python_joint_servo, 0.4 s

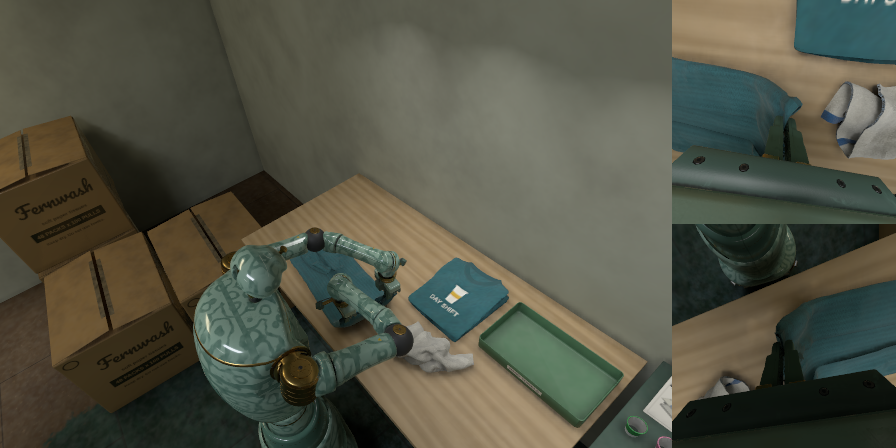R joints 83 8 -94 109 106 -103 136, 335 43 126, 0 6 -100, 4 100 6, 4. L joints 84 9 -88 71 112 -109 -86, 527 36 125, 0 7 -100, -5 -100 -7, 5. Torso joints 345. Base. Camera 7 -805 1428, 29 68 -67, 85 -51 -14
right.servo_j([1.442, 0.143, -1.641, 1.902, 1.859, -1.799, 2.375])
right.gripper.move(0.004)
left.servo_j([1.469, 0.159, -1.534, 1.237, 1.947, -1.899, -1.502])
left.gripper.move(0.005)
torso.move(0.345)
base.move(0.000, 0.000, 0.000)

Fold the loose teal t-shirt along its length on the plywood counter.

right.servo_j([1.578, 0.027, -1.607, 1.817, 2.059, -1.876, 2.433])
right.gripper.move(0.005)
left.servo_j([1.543, 0.265, -1.490, 1.343, 2.061, -1.950, -1.478])
